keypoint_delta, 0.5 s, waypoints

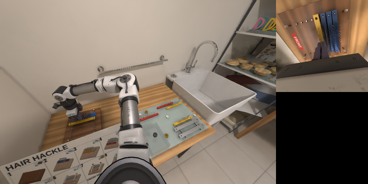R -400 553 359, 0 100 0, -35 0 94, 2. Base. Camera 1418, 0 66 75, 100 0 0

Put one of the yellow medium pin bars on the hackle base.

R500509499499500505502499497 B500499500
